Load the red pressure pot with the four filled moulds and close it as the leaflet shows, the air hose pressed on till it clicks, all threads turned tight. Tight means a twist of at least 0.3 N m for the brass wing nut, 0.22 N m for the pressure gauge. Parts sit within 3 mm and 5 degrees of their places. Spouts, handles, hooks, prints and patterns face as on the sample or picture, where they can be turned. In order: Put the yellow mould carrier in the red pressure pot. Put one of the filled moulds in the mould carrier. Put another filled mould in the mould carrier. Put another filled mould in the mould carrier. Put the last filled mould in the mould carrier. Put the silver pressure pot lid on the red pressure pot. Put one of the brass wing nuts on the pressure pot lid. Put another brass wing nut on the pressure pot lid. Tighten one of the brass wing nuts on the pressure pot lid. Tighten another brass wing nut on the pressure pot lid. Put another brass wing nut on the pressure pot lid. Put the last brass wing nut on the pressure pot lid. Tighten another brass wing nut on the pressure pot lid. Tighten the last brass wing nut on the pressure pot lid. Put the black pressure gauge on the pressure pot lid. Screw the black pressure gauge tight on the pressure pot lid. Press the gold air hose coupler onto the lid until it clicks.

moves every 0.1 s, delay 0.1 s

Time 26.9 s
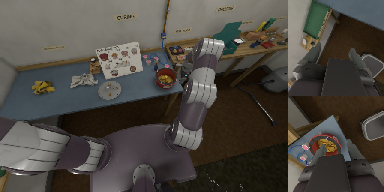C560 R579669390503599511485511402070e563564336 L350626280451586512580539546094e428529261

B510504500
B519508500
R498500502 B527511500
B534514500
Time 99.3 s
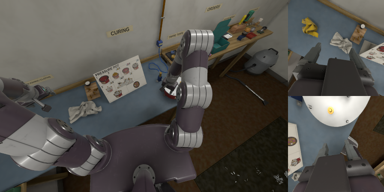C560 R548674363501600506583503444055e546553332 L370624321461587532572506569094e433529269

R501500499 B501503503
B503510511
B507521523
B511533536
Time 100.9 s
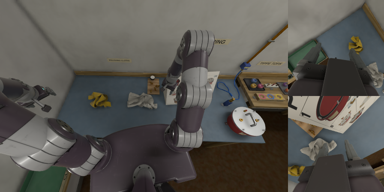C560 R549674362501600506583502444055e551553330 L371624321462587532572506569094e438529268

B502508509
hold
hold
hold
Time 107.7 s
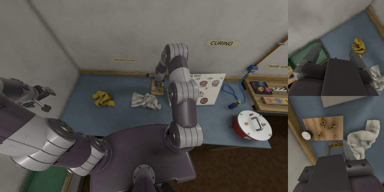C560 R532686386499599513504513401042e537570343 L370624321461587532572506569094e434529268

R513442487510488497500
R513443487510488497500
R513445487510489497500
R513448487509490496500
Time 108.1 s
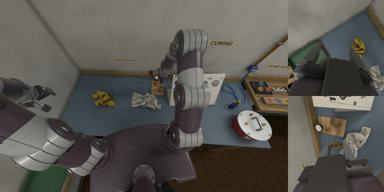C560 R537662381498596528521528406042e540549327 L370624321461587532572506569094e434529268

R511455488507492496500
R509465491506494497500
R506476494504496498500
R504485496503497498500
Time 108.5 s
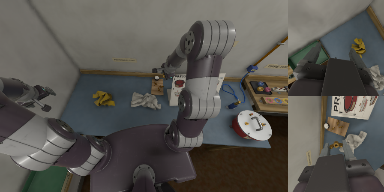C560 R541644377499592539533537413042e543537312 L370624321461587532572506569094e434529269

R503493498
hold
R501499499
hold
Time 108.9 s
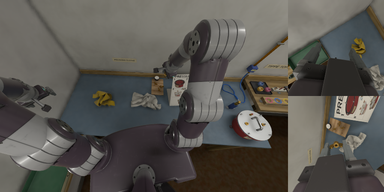C560 R542640376500591541536539415042e543535308 L370624321461587532572506569094e434529269

hold
B501495495
B501487487
B502477477
B503468467
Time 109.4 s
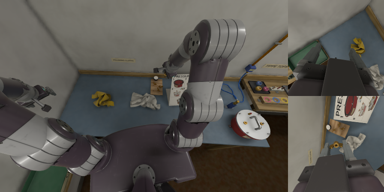C560 R543640376500591542536539415042e545535308 L371624321462587532572506569094e435529269

B504459458
B504452450
B504445443
B504439437
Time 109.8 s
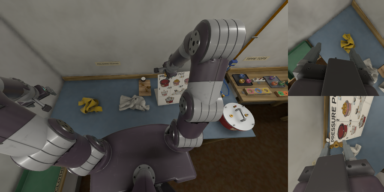C560 R543640376500591541536539415042e544535308 L371624321461587532572506569094e435529268

B504434433
B504430429
B504428427
B504427425
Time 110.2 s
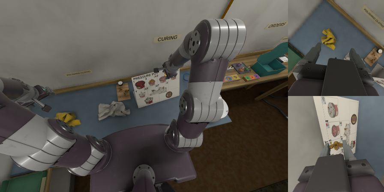C560 R542640376500591541536539415042e544535307 L371624321461587532572506569094e435529268

B504429426
B504431428
B504434432
B504438437
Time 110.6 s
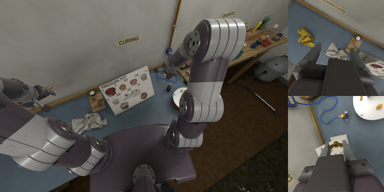C560 R542641375499591541536539415042e543535307 L370624320461587532572507569094e433529268

B504444442
B504451449
B504459458
B503467466
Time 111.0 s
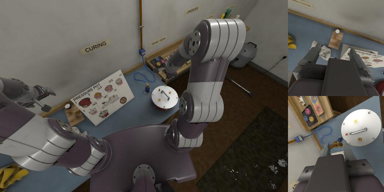C560 R542641375499591541536539415042e542535307 L370623320461586532572507570094e432529268

B502476475
B502486485
hold
hold
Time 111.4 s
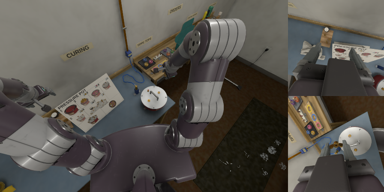C560 R541640375499591541536539415042e541535307 L369623321461586532572507569094e432529268

hold
hold
hold
hold
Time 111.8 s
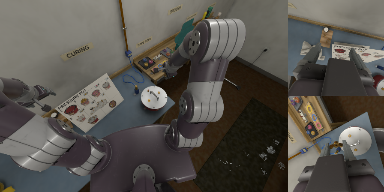C560 R542640376500591541536539415042e544535308 L370624321461587532572506569094e434529269

hold
hold
hold
L497502499501497500500
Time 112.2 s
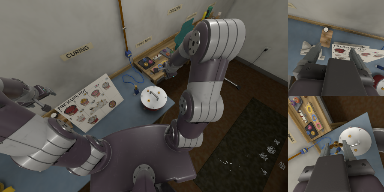C560 R542640376500591541536539415042e543535308 L370624321461586532572506569094e433529269

L494504499503494499500
L490508499505490497500
L485512498506486496500
L483515498507483496500
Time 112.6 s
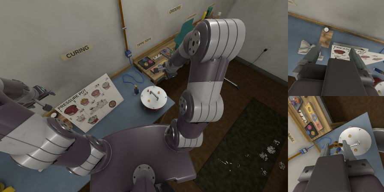C560 R542640376500591541536539415042e543535308 L367626321460586532566502575094e431530270

L482515499507483496500
L482515498507483495500
L483516497506483494500
L483516497506482494500
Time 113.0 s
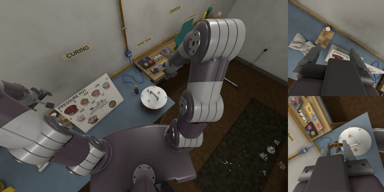C560 R542640376500591541536539415042e543535308 L360632321459586530545491589094e423533275

L483516498506482494500
L484516498506483494500
L484517497506483494475
L484517497506483494500
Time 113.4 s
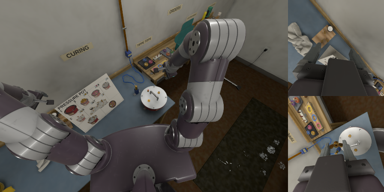C560 R542640376500591541536539415042e543535308 L353640321460588527520480596094e415538279

L484518497505482493461
L484519497504482493500
L484521497504483492500
L485523496503483492500
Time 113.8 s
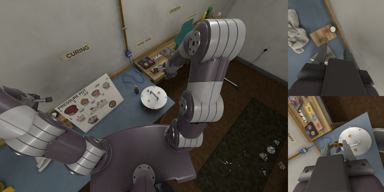C560 R542640376500591541536539415042e543535308 L346648320463590523492473596055e407545282

L485524495502483491500
L486526494501483491500
L488527494501483491500
L491527493501483491500
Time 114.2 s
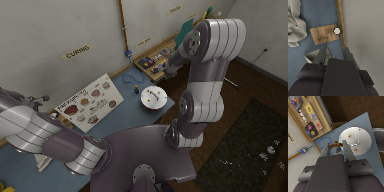C560 R542640376500591541536539415042e543535307 L339659319470594517465473590055e398554285

L494528492501483491500
L498529490500483492500
L502529489500482492500
L507528488499482492500
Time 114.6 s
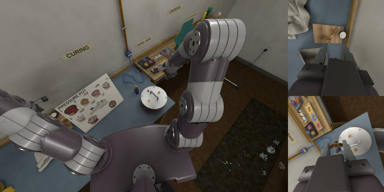C560 R542640376500591541536539415042e543535307 L336671316480597511441479578055e390565287

L510527487499482492500
L513526487499482493500
L513525488499483493500
L513525489498483493500
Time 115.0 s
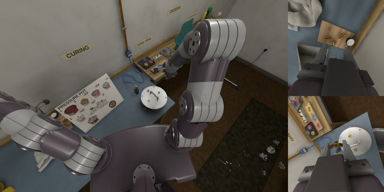C560 R542640376500591541536539415042e543535307 L339683311489599505420488559055e386573287

L511525491498484493500
L508524494498487495500
L505521496499491497500
L503516498499495498500
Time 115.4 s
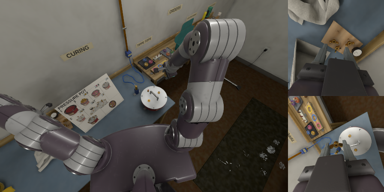C560 R542640376500591541536539415042e543535308 L343694307498600501408498540055e383581288

L502510499
L501505499
hold
L501499499
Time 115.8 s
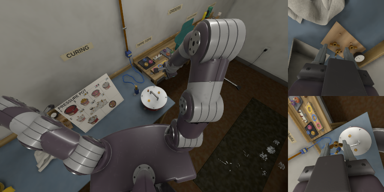C560 R542640376500591541536539415042e543535307 L344700307500600500407500536055e381586289

hold
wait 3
L502498500
hold
hold
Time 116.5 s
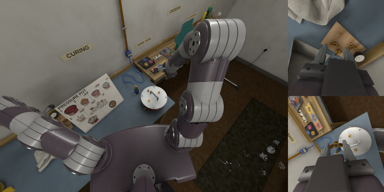C560 R542640376500591541536539415042e543535308 L344700307500600500407500536055e381586289

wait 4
L503501503501502501500
L505505506501504501500
L505513506500504500500
L504520505500503500500
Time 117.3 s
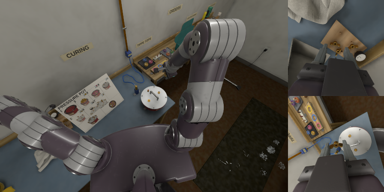C560 R542640376500591541536539415042e543535308 L345701308499600500408499539055e382587290

L503523502
L502521500501501500500
L501515499
L501509499
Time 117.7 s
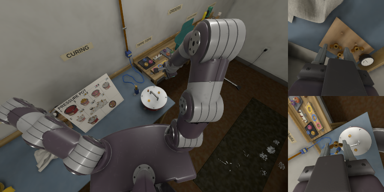C560 R542640376500591541536539415042e543535307 L346710310500600500409500541055e381595291

L500503500500500501500
hold
hold
L501498499500500500460
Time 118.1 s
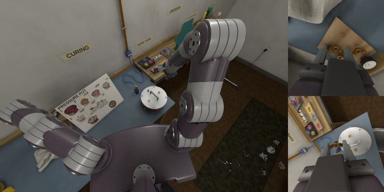C560 R542640376500591541536539415042e543535307 L346713310500600500409499542055e381597291

L501498499500500500460
L501499499500500500460
L501499499500500500490
L501499499500500500490
L501498499500500500490
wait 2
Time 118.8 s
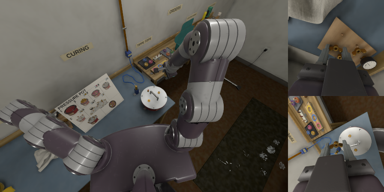C560 R542640376500591541536539415042e543535307 L346712310500600500409500542042e380597291

L501499500
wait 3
R501499499500479490500 L501490499
R501499499501458481500 L501479499
R502499499501448477500 L501463499
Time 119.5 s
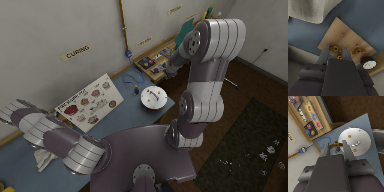C560 R542640376500591541547537420042e543535307 L346711310500600500409500542042e381596291

R502500499500448476500 L502451499
R502499499500448476500 L502443499
R502499499501448476500 L502441499
R502499499501448476500 L502440499500504500500
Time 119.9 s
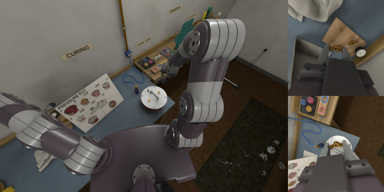C560 R542640376500591541597511477042e543535308 L346693310499600501409499542042e384580289

R502500498500451477500 L504440498500509500500
R506503495498467484500 L508441497500512499500
R512507490496483492500 L513442496499513499500
R521513483493489495500 L521445494499514499500
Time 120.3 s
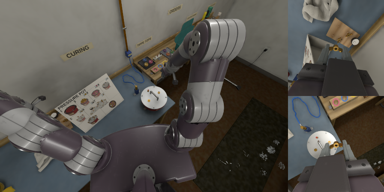C560 R543641375500591540590482540042e543535308 L347669309499600501414499551042e392562286

R527519477490488494500 L529448493499514500500
R525525473488486493500 L539457492500514500500
R518531472487485494500 L547466493500514499500
R509536477487485496500 L553478495499513499500
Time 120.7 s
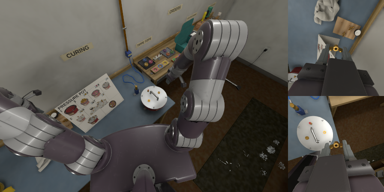C560 R551648367502596528579482558042e547537311 L358649307498600501426498567042e405546280

R501539483488485498500 L557486498499513499500
R498540488488484499500 L559492502500514499500
R498539491489485500500 L559495506500514498500
R499534494491488500500 L559498510500514498500
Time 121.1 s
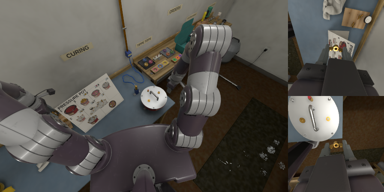C560 R553664359501599510563491577042e549546322 L380642306498600501440498580042e421535276

R499528496494491501500 L558499514500514499500
R500519498497495501500 L556500517500513499500
R500512498499498500500 L555501520500513499500
R500505499 L555503523500514499500
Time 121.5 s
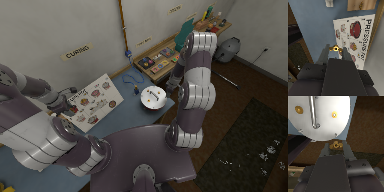C560 R552677358499600500552501585042e550555332 L403642311498600500456499590042e433531276

L554504524500514498500
L553504525501514498500
L553505526501514498500
L553506527501514499500
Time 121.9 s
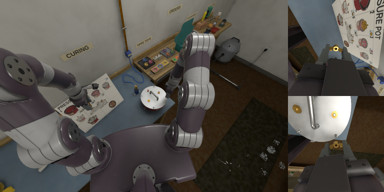C560 R552678358500600500552500585042e550557333 L425643321499600500475500597042e441531280

L553507528500513499500
L552507528500513499500
L552508528501514498500
L551509527501514498500
